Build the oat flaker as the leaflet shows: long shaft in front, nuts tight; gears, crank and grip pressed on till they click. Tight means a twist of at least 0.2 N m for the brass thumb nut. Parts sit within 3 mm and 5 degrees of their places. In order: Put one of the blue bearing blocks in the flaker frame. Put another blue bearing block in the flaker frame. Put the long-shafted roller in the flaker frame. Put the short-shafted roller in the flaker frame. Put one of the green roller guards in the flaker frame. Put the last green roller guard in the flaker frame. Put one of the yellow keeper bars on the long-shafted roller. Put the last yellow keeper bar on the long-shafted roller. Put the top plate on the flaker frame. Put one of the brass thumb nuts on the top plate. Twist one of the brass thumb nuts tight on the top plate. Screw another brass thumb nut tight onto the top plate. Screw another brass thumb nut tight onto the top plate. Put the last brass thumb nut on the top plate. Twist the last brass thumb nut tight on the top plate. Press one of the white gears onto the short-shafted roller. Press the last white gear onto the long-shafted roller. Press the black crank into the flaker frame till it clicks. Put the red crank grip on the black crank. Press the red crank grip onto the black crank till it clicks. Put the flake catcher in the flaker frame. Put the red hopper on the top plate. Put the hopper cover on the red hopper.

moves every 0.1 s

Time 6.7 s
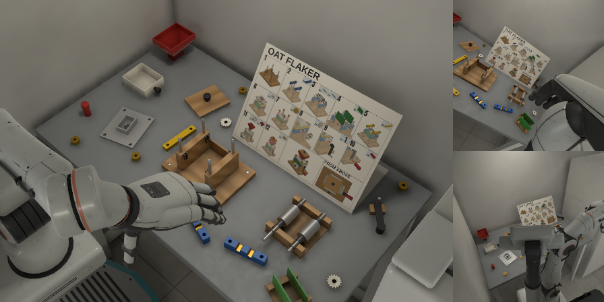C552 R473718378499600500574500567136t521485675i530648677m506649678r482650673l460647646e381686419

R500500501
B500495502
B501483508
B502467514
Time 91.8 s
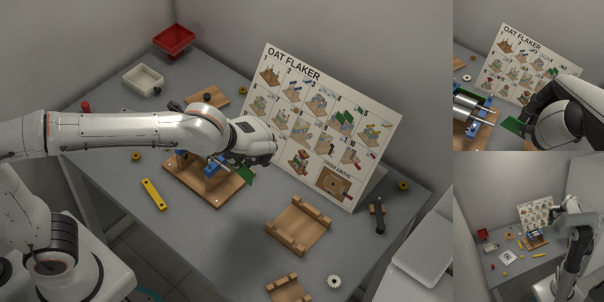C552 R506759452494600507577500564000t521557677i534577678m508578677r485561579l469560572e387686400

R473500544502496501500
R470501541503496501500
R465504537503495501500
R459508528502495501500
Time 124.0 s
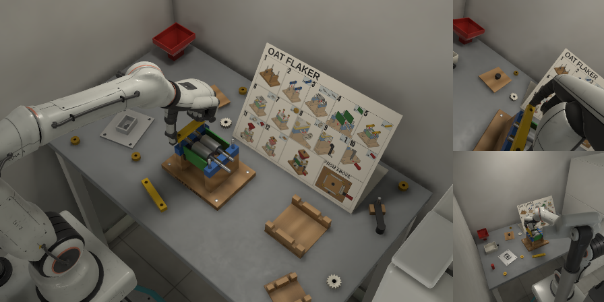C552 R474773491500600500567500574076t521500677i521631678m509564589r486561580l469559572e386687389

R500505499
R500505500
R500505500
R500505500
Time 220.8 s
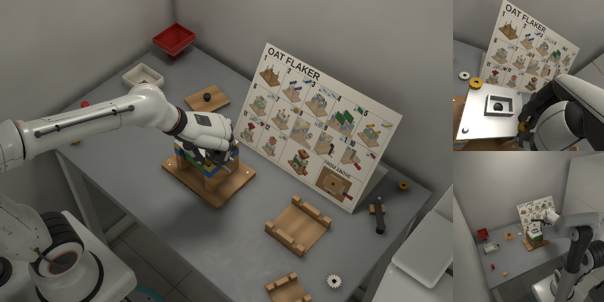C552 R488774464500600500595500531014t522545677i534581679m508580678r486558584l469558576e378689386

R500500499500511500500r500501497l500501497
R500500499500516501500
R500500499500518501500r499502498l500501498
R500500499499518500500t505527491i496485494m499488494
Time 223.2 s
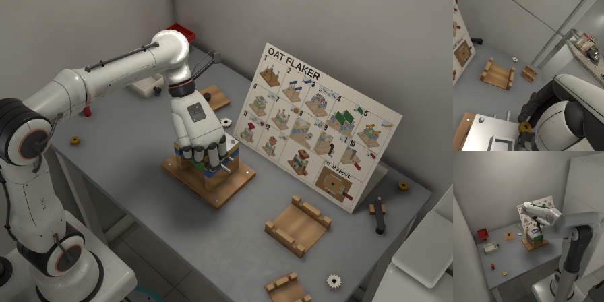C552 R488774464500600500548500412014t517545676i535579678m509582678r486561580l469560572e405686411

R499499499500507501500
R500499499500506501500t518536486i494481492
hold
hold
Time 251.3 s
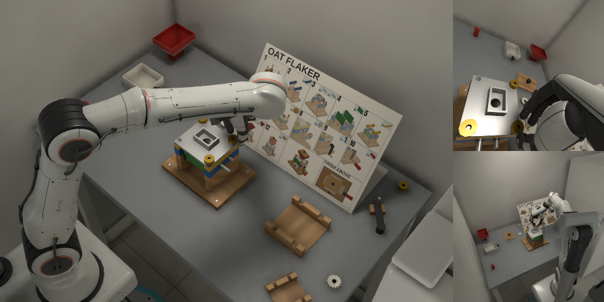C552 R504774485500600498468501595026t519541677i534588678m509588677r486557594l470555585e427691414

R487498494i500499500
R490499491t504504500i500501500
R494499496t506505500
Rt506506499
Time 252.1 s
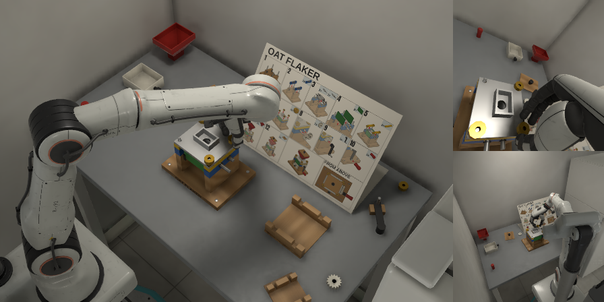C552 R502774482500600499468501595027t521540677i534589678m509589678r486557594l470555585e424689413

hold
Rt504510498
R493499502
R484499505t504511498
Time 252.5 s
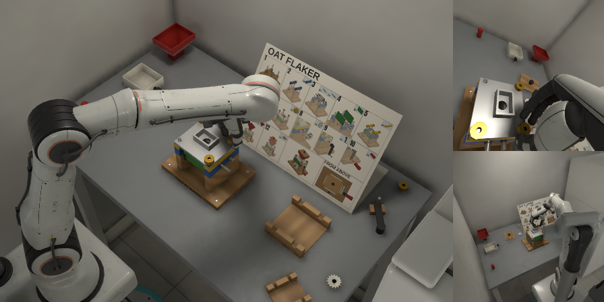C552 R501774482500600499468501595028t522540677i534589678m509589678r486557594l470555585e423689413

R485498499
R496499486t502514497
R509499482
R514499491t498501500
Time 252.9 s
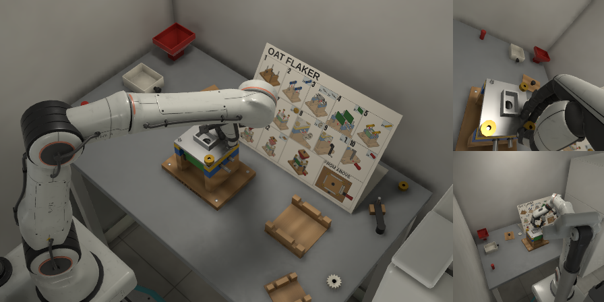C552 R499774479500600499468501595018t525552675i534589678m509593679r486557594l470555585e421689411

R516500501t497494501
R518500503t497492502m500494498
R512500509m500494498
R502500519i499495499m500499500
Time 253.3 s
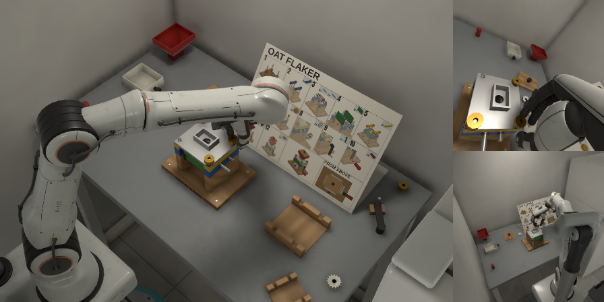C552 R506774482500600499468501595024t522544677i534591678m509588677r486557594l470555585e427691413

R492500517i499494499
R487499500i500499500
R483498492m500501500
R478499496t504504499i500501500
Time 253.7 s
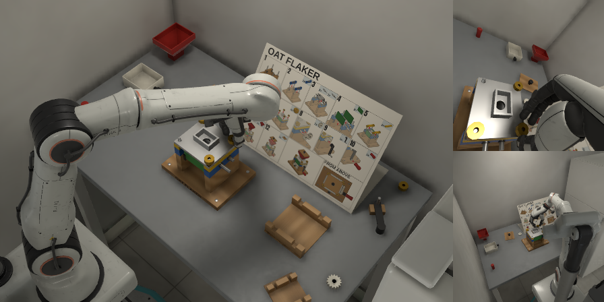C552 R501774483501600499468501595030t517538678i534588678m509589678r486557594l470555585e424690413

R483499495t506506499
R496499485t506510498
R508499482t504510498
R513499492t500503499
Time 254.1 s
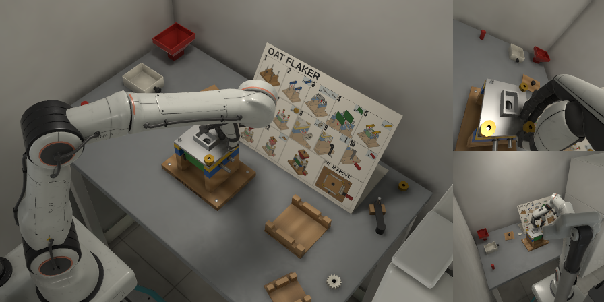C552 R500774479500600500468500595024t524546676i534589678m509595679r486557594l470555585e421688411

R516500500t498499500
R518500503t498497501m499493498
R512500509
R502500519i499494499m500499500
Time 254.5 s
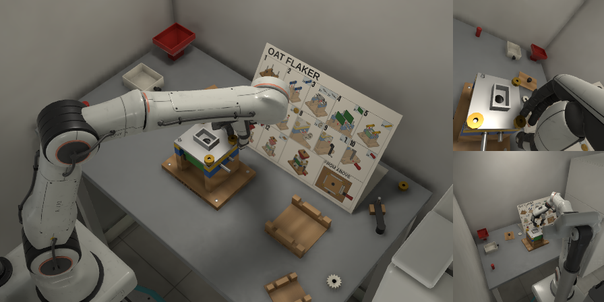C552 R506774482500600499468501595024t522544677i534591678m509588677r486557594l470555585e427691413

R492500517i499494499
R486499500i500499500
R482498492m500501500
R478499496t505504499i500501500
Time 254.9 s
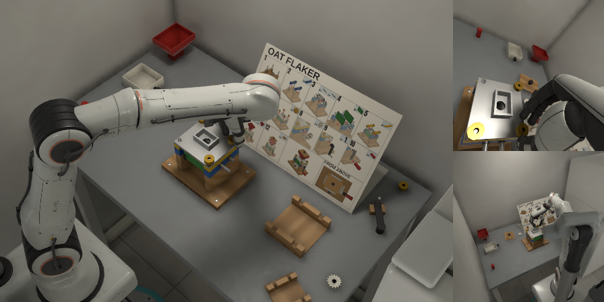C552 R501774483501600499468501595030t517537678i534588678m509589678r486557594l470555585e424690413

R484499495t506507499
R496499484t506511498
R508499482t503510498
R513499492t500503499
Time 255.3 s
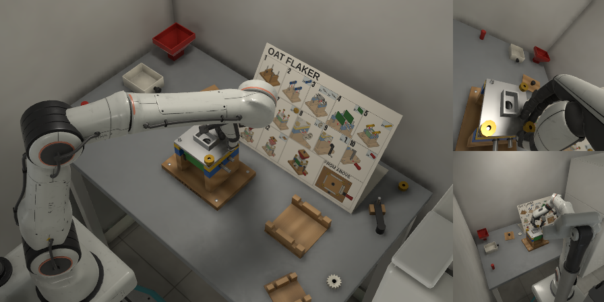C552 R499774479500600500468500595024t523546676i534589678m509594679r486557594l470555585e421688411

R516500501t499498500
R518500503t498497501m500493498
R513500508
R502500519m500499500
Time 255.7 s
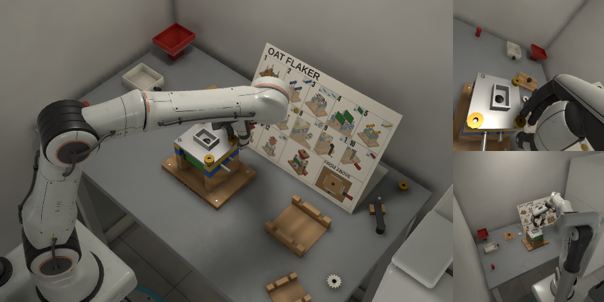C552 R506774481499600499468501595026t522544677i535593679m509588678r486557594l470555585e427691413

R492500517i499494498
R486499501i499498500
R483498492i499500500m500501500
R478499496t505503499i500501500
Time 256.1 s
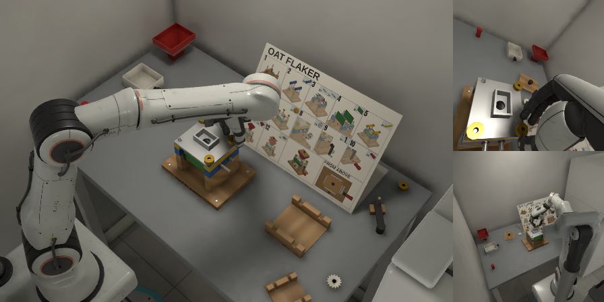C552 R502774483501600499468501595028t515540677i533588678m509589678r486557594l470555585e424690413

R483499495t508505499
R495499484t509510498
R507499482t505510498
R513499492t500503500
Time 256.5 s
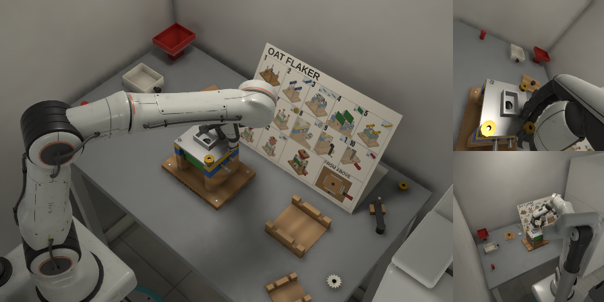C552 R500774479500600500468500595025t524546676i533589678m509595679r486557594l470555585e421688411

R517500501t498499501
R518501503m499493498
R512500509t498498500m500494498
R502500519t499499500i499494499m500499500
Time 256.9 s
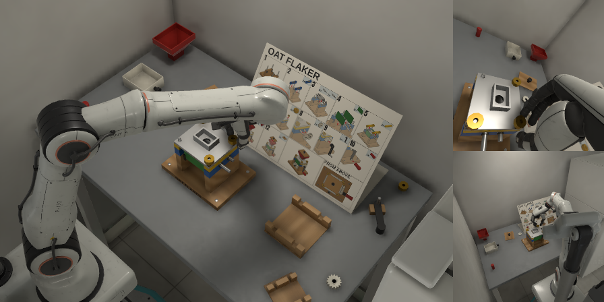C552 R506774482500600499468501595024t521544676i534591678m509587677r486557594l470555585e427691413

R492499516i499494499
R486499501i500499500
R483498492m500501500
R479499496t506503500
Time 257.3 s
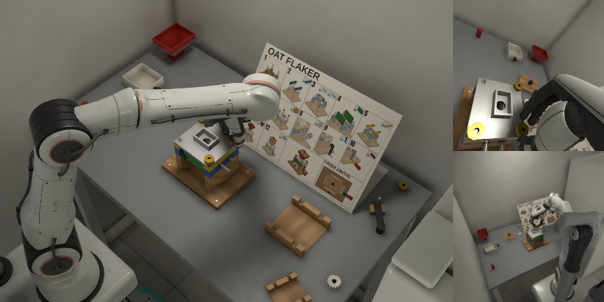C552 R501774483501600499468501595029t516538677i534588678m509589678r486557594l470555585e424690413

R484499496t507506499
R495499485t508510498
R508499482t504510498
R513499492t500503500
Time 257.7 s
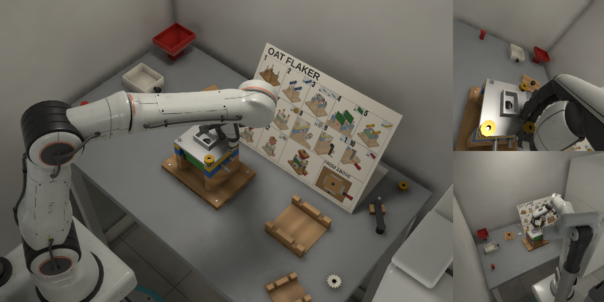C552 R500774479500600500468500595024t524546676i534589678m509595679r486557594l470555585e421689411

R511501502t498499501
R504501507t498497501m500493498
R499500507t498498500m500495498
Rm500499500
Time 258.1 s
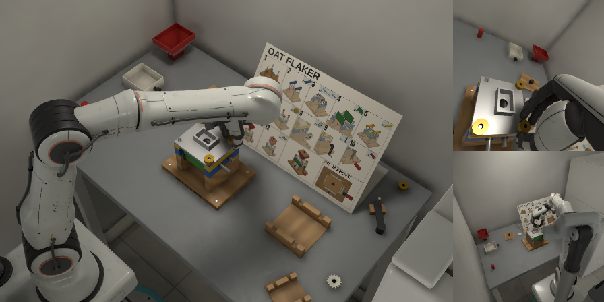C552 R502774481500600499468501595024t522543677i534589678m509588677r486557594l470555585e424690412

hold
Rm500501501
Rm500501500
Ri500496500m500495500
hold
Ri500495500m500495500
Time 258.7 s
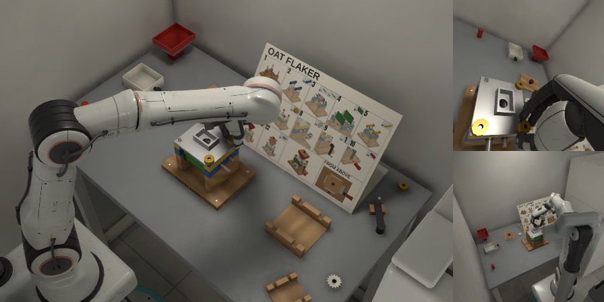C552 R502774481500600499468501595022t521543677i534587678m509586678r486557594l470555585e424689412

Ri500495500
Rt500506499i499498499m500497499r500500499
Rt502519495i498493497m499492496r499500496l500501497
Rt503531489i497487495m499486493l501500496
Rt504534487i497484494m499484492r500500496l501501496
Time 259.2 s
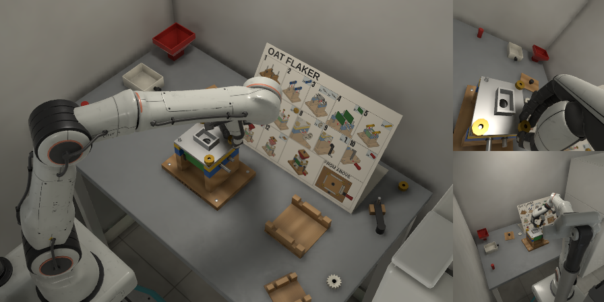C552 R502774481500600499468501595016t521546676i533584678m509583677r486557590l470556582e424689412

Rr500500496l501501496
Ri497483494m499484493r500501496
Rr500501496l501501497
Rr500501496l500501497
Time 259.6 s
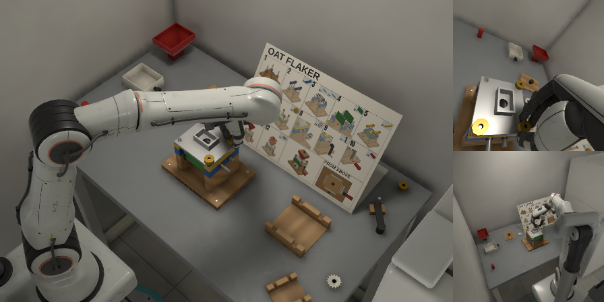C552 R502774481500600499468501595016t521546676i533584678m509583677r486558586l470557577e424689412

R499499500
R499499500500505500500t504533488r500501496l500501497
R499499500500512500500
R499499500501517500500r499501497l500501497
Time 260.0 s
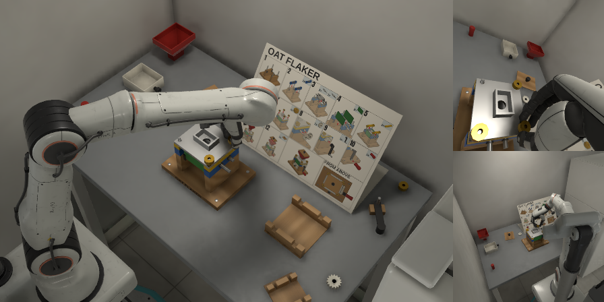C552 R502774481499600499476501597016t520546676i533583678m509583678r486559582l469559574e422689412

R500499500501518500500
R500499500500518499500t506534487i498485494r499502498
R500499500500518499500
R500499500500519499500
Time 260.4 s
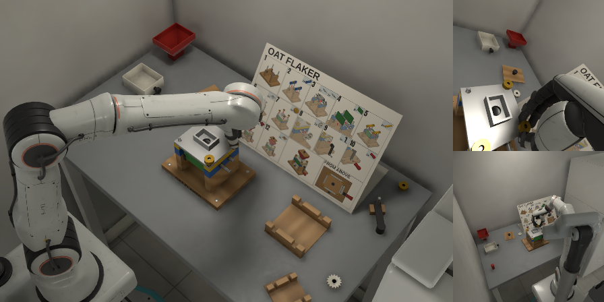C552 R502775481499600499506501600015t518546676i535582677m509582678r485560580l469559572e414687409

R500499500500519499500
R499499501500518499500t509533488i496486495
R500499501500518499500
R500499500500518499500t512533488
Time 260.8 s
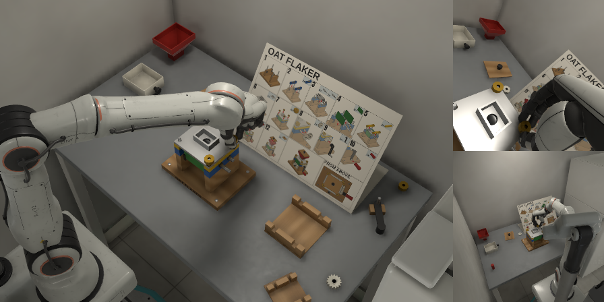C552 R502775481499600499533501594014t516547676i534581677m509582677r485561579l469559572e407686406

R501499500500518499500
R501499500500519499500
R501499499500519499500
R501499499500519499500t513533487m499484492
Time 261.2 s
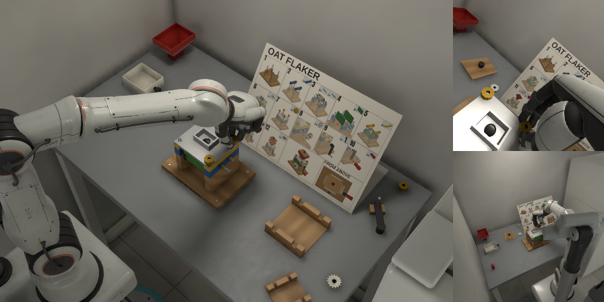C552 R502775481499600500554501584013t517547676i534581677m509583678r485561579l469559572e400685403

R501499499499518499500
R501499499499518499500
R501499499499519499500
R502499499500519499500t514532488
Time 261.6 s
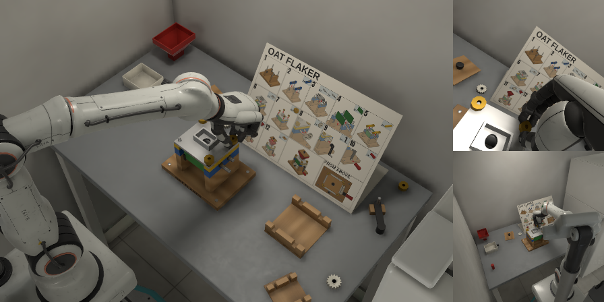C552 R502774481499600500577501564014t516547675i534580677m509584678r485561579l469559572e396685401

R502499499500519499500
R502499499499519500500t516533488m499482491
R502499499499519500500
R502499498499516499500
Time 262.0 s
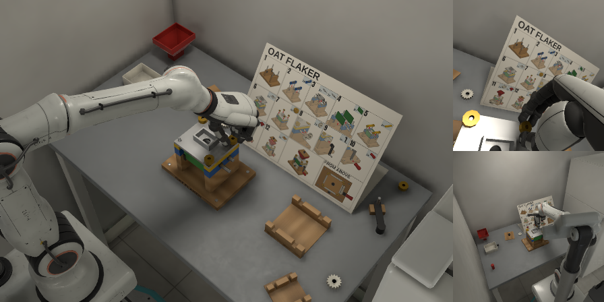C552 R502774482499600500591500542014t516547676i535580677m509584678r485561579l469559572e396685400

R502499498
Rt518533487m498481491
hold
R500500499500500500500
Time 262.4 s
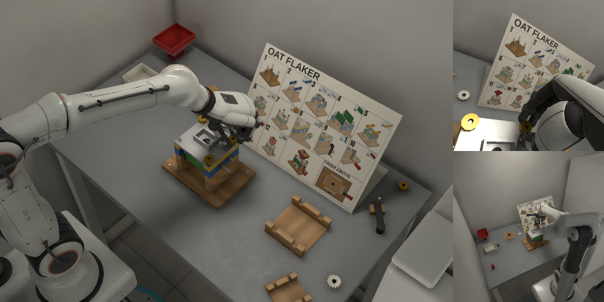C552 R502774482500600500592500540014t516547676i535580677m508584678r485561579l469559572e396685400

Rt519534487
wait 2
Rt520533487i496487495
Rt516525491i497490496m500485493
Rt506509498i499497499m500495498
Rt500499500i500501500m500501500
Rt500499500i500502500
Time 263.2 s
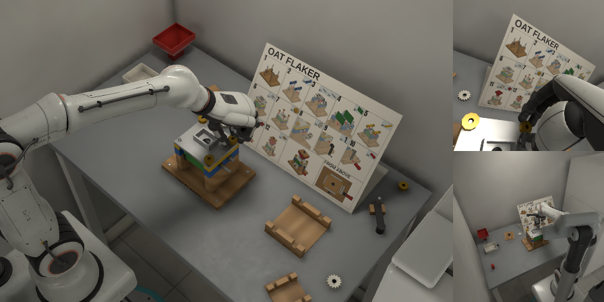C552 R502774482500600500592500540017t515545676i535582677m509586678r485561579l469559572e396685399

Rt501499500i500502500m500501500
Rt501499500i500502500m500502500
Rt502496500i500505500m500505500r500499502l500499502
Rt505496500i499507500r501496504
Rt506496501r500498508l501497507
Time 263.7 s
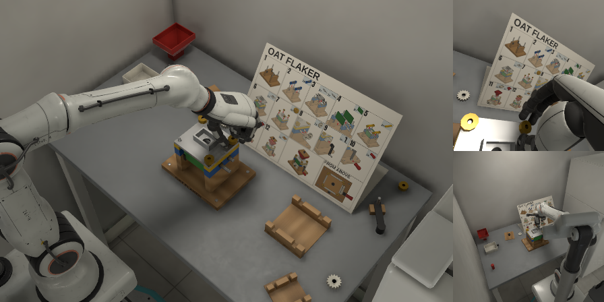C552 R502774481500600500592500539026t517542676i535588677m509590678r486559582l468558574e396685400

Rt506498501i499503501r500499506l501499504
Rt504499501r500500504l501498508
Rt503500501r500500503l501499506
Rr500500503l501498504
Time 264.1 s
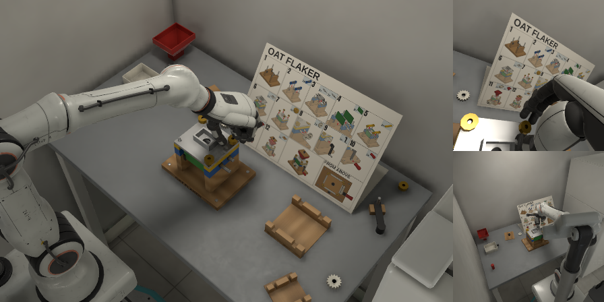C552 R502774481500600500592500539030t522540677i534591678m509591678r486557588l469556581e396685400

R500500500r500500503l501500502
Rt502501500r500500503
R500499500t501501500r500500503
R500494500
R499489500t501501500
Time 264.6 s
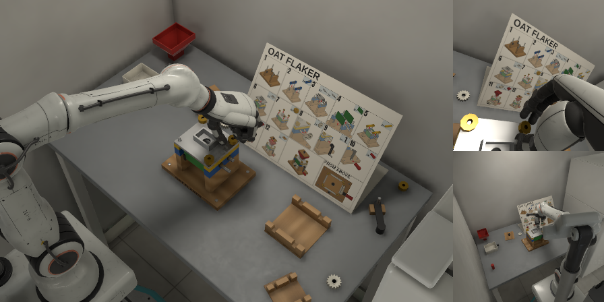C552 R502773481500600500592500539029t523541677i534591678m509591678r486557593l470555584e396685400

R499485499t500501500
R500484499t499501500
R500489499t498501500
hold
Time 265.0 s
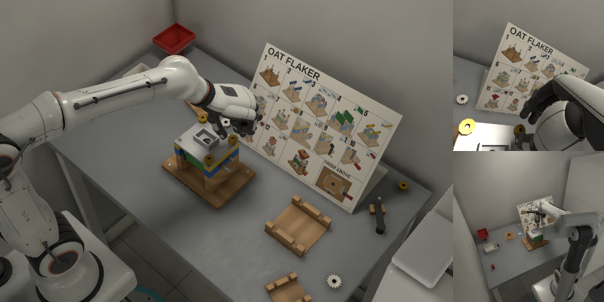C552 R502768481500600500592500539028t522542677i534591678m509591678r486557593l470555584e394685399

hold
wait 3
R501500500
hold
hold
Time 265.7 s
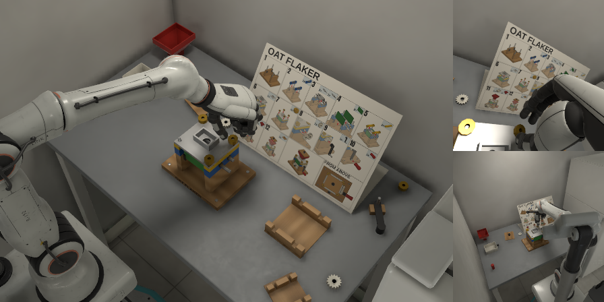C552 R502768482500600500592500539027t521542677i534591678m509591678r486557593l470555584e395685399

hold
Rt500498500i500503501m500499499
Rt499486502i498517503m499489492
Rt500466503i495537503m499473467
Rt500453499i490547498m500475446
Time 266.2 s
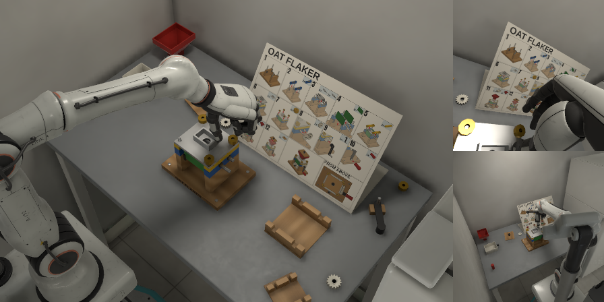C552 R502768482500600500592500539055t521518680i531619682m507569655r486557593l470555584e395685399

Rt501458496i491538495m502488445
Ri493520495m501496468
Rm500497488
Rt500497499m500499493
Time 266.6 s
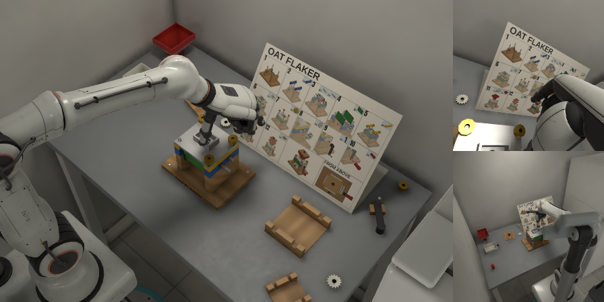C552 R502768482500600500592500539097t522486676i522648677m509561611r486557593l470555584e395685399

hold
Ri500501500
hold
hold
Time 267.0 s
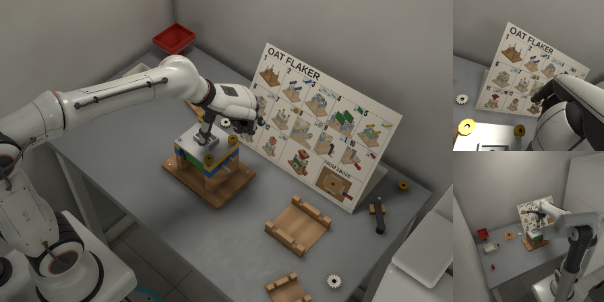C552 R502768482500600500592500539099t521484675i522648676m509562606r486557593l470555584e395685399

R499490497t500511501i500496501
R499480492501501500500t500516501i500491501
R498476477503502500500t500515501i500488501
R501481464504504501500t500513500i500490499
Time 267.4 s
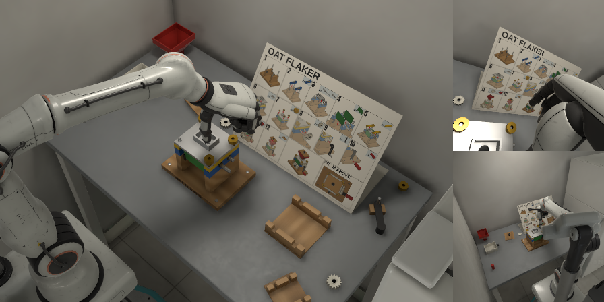C552 R502761477500600502593499538078t522499676i522636679m509562606r486557593l470555584e391686396

R518488466505505501500t499513500i499490499
R537494476505505501500t500514500i500489500
R549499483504505501500t500513500i500487500
R551500487504504501500t500511500i500487500
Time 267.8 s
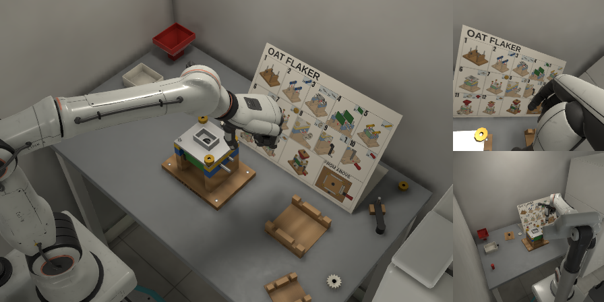C552 R515758466498600509595499531055t521516677i522622678m509562606r486557593l470555584e393685400

R551500489504504500500t500510500i500488500
R551499488504505499500t500509500i500488500
R551499488504505499500t500508500i500488500
R552500489504505499500t500509500i500488500
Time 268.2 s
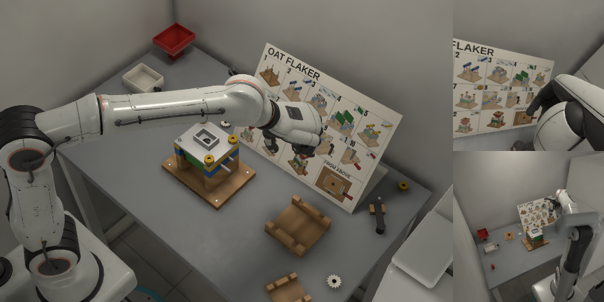C552 R537758462498599516597498525035t521527677i522606678m509562606r486557593l470555584e410686406

R552500489505505499500t500509500i500490500
R550500489505505499500t500503500i500495500
R551500488505506499500t500503500i500497500
R551500489505505499500t500502499i500496499m500500499
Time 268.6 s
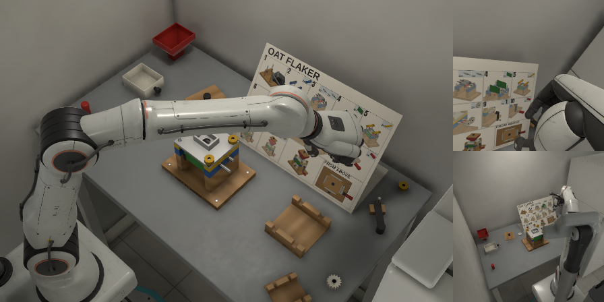C552 R562758457498597523599498517024t521535677i522597678m509562606r486557593l470555584e428691409

R552499489505505499500t501514497i501486497m500500496r500500497l500500497
R551499489505505499500t500501500i499498500m500501500r500500501l501500500
R550500489505505499500t501511498i501490498m500500499r500500498l500500499
R549500490504505499500t499494502i499507502m500500503r500500502l500500502
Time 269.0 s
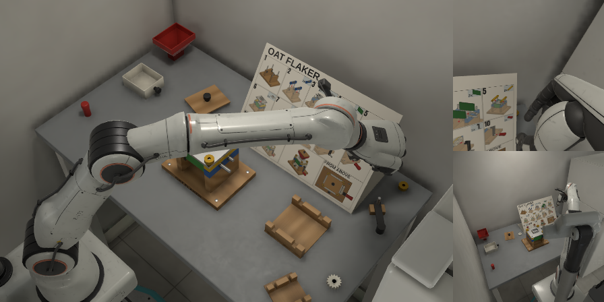C552 R585758453499595530599498510010t522544675i523588676m509562604r486557592l470555583e448701410

R546501491504505499500i499506501
R543501492505505499500
R539505494505505499500
R533510497504504499500
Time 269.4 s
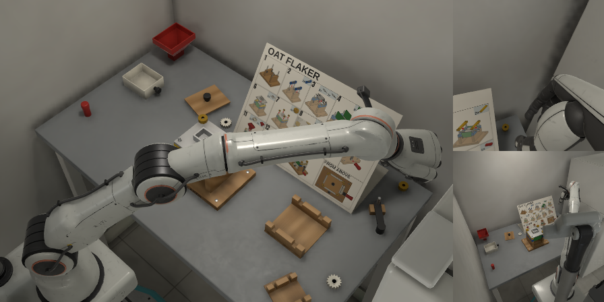C552 R602759450500594535600498505020t521537677i522596678m509562606r486557594l470555585e467717409

R530514499504504499500
R527521502505505499500
R523534506506506500500
R518543510506506500500
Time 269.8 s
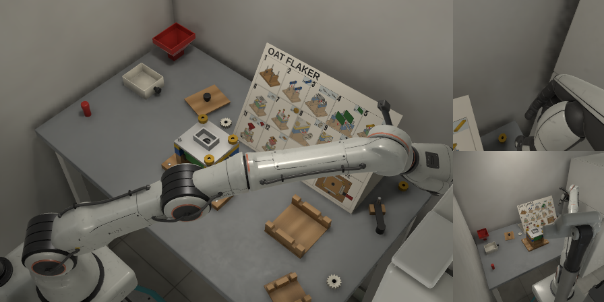C552 R614769451502591541600499498021t521537677i522596678m509562606r486557594l470555585e478734410

R511547514505506500500
R505548515505505499500
R502549516505505499500
R502542514504505500500
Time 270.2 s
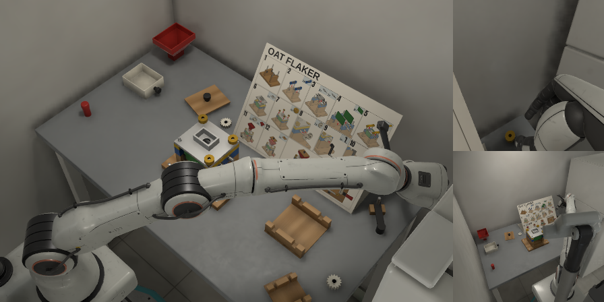C552 R617793458504588548599501490021t521537677i522596678m509562606r486557594l470555585e478735412

R501533513502503500500
R499521510501502499500
R498508505
hold
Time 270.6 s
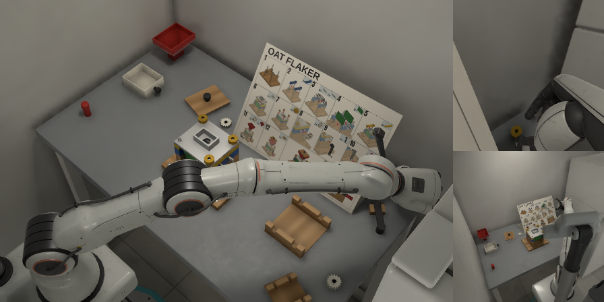C552 R618801461506587550599500487021t521537677i522596678m509562606r486557594l470555585e478736413

hold
hold
R499499500
R499500501
R499505504
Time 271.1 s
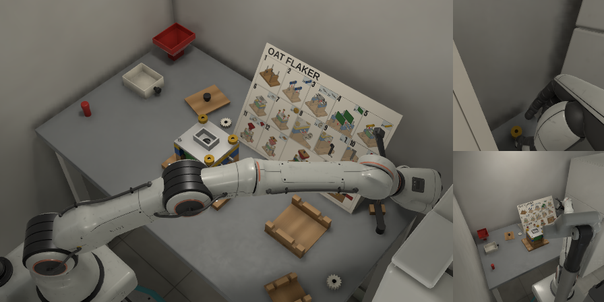C552 R618801461506587549599500487021t521537677i522596678m509562606r486557594l470555585e478736414

R499510507500499500500
R499513509
R500513508
R500510507
